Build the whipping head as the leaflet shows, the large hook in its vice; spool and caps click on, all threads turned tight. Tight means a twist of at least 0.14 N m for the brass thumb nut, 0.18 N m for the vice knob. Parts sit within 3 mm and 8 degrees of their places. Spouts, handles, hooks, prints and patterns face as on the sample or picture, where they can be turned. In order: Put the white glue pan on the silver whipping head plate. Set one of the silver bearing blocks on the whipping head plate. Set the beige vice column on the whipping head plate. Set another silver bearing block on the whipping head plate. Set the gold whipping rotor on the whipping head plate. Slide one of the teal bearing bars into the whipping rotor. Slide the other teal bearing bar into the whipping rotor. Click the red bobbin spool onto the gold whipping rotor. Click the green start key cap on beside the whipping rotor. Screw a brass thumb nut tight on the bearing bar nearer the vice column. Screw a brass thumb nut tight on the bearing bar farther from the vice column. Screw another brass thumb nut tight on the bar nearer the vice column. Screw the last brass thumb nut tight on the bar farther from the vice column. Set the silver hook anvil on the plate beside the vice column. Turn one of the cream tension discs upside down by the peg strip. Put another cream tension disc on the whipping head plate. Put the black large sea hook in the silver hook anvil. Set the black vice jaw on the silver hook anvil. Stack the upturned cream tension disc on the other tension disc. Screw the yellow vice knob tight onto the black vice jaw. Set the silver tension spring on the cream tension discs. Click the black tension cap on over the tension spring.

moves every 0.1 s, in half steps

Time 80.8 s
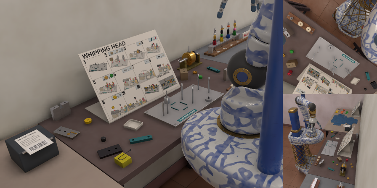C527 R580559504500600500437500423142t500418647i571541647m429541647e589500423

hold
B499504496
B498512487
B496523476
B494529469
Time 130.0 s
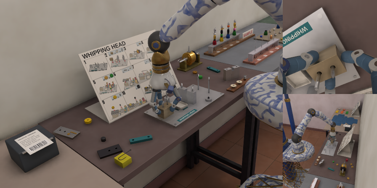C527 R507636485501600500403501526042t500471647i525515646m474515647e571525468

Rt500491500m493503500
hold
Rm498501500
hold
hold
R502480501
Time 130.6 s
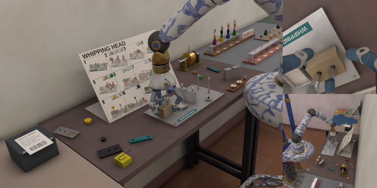C527 R507635485501600500403501526057t500463647i531519646m468518647e570525468

R503458503e518484495
R510432509
R522422519501498498500
R542426541
R563444562
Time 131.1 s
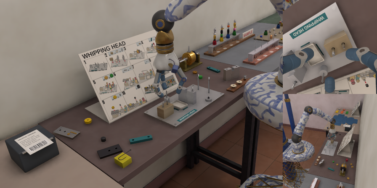C527 R513618491501600500403501525058t500463647i532519646m468518647e579516470

R577468572
R582484578t500503500i499499501m503499500
R583494580500506500500t500505500i497498501m504498500e545466532
R583500580502512501500i496498500
R584502578502514499500t500504499i495497498m506497498
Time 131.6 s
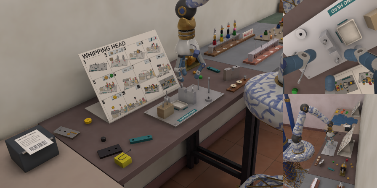C527 R534615511500600500405500530050t500468646i529517647m472517647e592506480

R583500580501514498500t500501500i498499500m501499500
R585500581501514498500
R583500580500514500500
R582500578500514500500
R583500580501514498500
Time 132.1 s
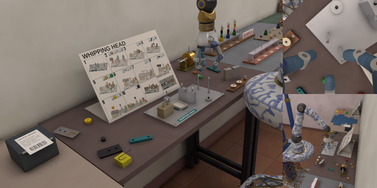C527 R556615532500600500409500542048t500468646i528516647m472516647e602500490

R583500580501516498500
R583502580502516499500e514496523
R581506580502514501500e502500521
R580514577500514500500
R570530568501514498500
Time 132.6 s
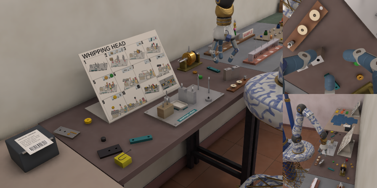C527 R575617550499600499415500553048t500468646i527516647m472516647e605500497

R553544553501512498500
R532544532502510499500
R516538515
R505522504
R499508502500502500500
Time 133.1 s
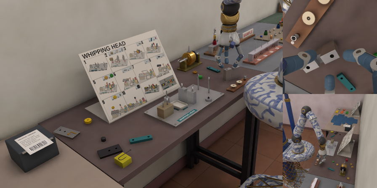C527 R583626558500600500419500558048t500468646i527516647m472516647e597504504

hold
hold
R501516498
R502534499
R502540501
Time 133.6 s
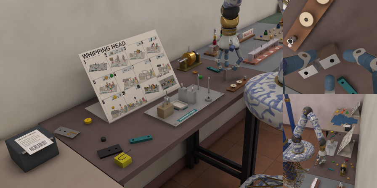C527 R584631558500600500419501559048t500468646i527516647m472516647e594505506

R502534501
R502518499
R501506498
hold
Rt500502500i497498500m503499500
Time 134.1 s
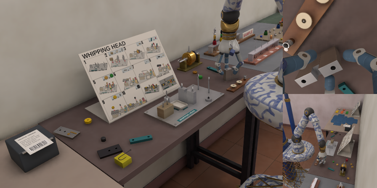C527 R584635558500600500419500559047t500468646i527516647m472516647e592507509

Rt500505500i495497500m505498500
Rm505497500
Rt500505500i495497500m504497500
Rt500505500i495497500m504497500
Rt500505500i495497500m505497500
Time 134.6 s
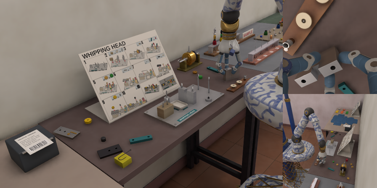C527 R584634558500600500419500559032t500476646i520512647m479512647e592507509

Rt500505500i495497500m505497500
Rt500505500i500500499m505497500
Rt500505500i500500499m505497500
Rt500505500m505497500
Rt500501500i498498499m502499499
Rt500507496i488493495m510494494
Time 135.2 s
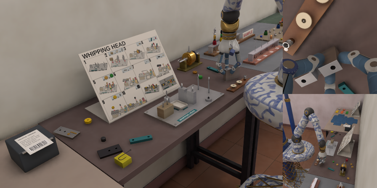C527 R584634558500600500419500559024t500482647i520512647m484510648e592507509

Rt500513493i480489490m518489489
Rt500518490i476487486m523486485
Rt500512495i484491492m516490491
Rt500511495
hold
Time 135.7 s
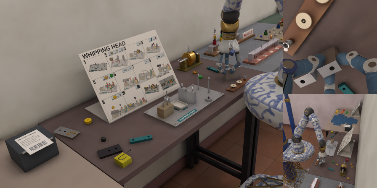C527 R584635558500600500419500559020t500483646i518510646m485509646e592507509

hold
R500488500
R500476500500494500500
R500462500500478500500
R499452498500462500500
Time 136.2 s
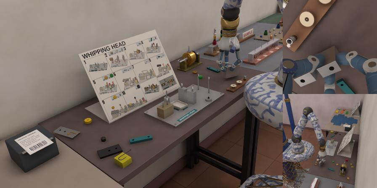C527 R584630558500600500416500554020t500483646i518510646m485509646e595505507

R497440495502448501500t500514493i483491491m517489489
R493434490500438500500t500515492i481490490m520488488
R483434480501434498500t500517491i479489488m522487486
R474438474501434498500
R467448463500434500500
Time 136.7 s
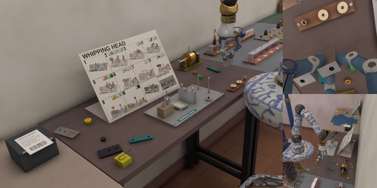C527 R580614554500600500400500503020t500483646i517510646m485508646e612498501

R463460456500434500500
R456474450500434500500
R452484449500432500500
R453492447500434500500
R453496447500434500500
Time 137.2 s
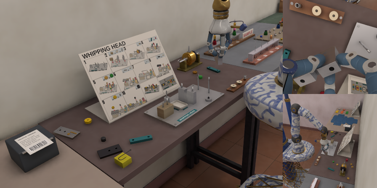C527 R569608541500600501416500445020t500483646i517510646m485508646e619497498

R452500444498434499500
R453504447498434499500
R454508449500438500500
R461510455500444500500
R470514466499454502500
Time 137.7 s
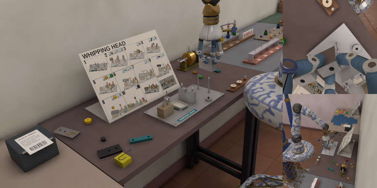C527 R557610528501600501459501409020t500483646i517510646m485508646e613498495

R481514480499468502500
R493510490500484500500
R499502498500494500500
Ri481488489m521486485
hold
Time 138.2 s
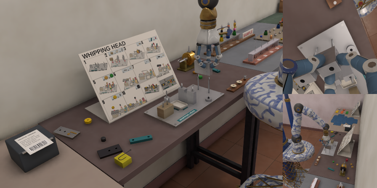C527 R555612525501600500474501403020t500483646i517510646m485508646e611498495

R500500500
R501502498499500502500
R504506495501500502500
R504506495501498502500
R501508496501498502500
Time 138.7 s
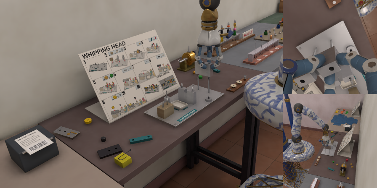C527 R555613524499600501474501403019t500483646i517510646m485508646e611498495

R501508498501498502500
R502510499e494502492
R500508500502500501500
R500508500
hold
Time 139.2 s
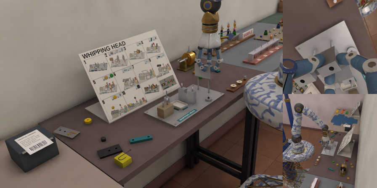C527 R555616524498600502475502403019t500483646i517509646m485508646e610498494

R500502500
hold
hold
R500508500
R500520500
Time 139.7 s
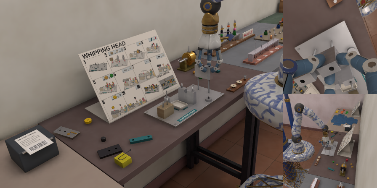C527 R555617524498600502475502403019t500483646i517509646m485508646e609499494

R500530500
R502536501
R500542500t500517491i480490490m521485486
R500544500
R500540500
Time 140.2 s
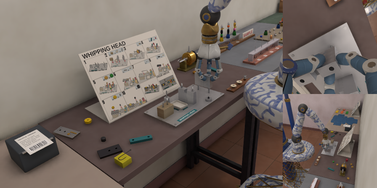C527 R555626524499600502475502403019t500483646i517510646m485508646e600501494

R500530500499500502500
R500520500
R500514500
R500506500
Ri482488489
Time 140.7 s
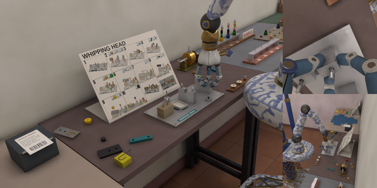C527 R555632524498600502475501403019t500483646i516510646m485508646e595503495

hold
hold
R500500500t500509496i490494496m511493494
Rt500501500i499500500m501500500
Rt500499500i501501500m499500500
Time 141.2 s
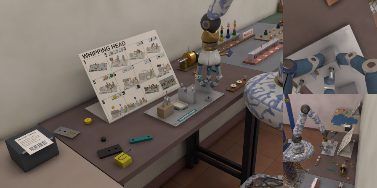C527 R555632524498600502475501403020t500483646i517510646m484508646e595503495

Rt500499500i501501500m499500500
Rt500498499i502501499m499500499
Rt500498499m498501499
Rt500491500i507504500m492505499
Rm492505500
Ri505502501m494504501
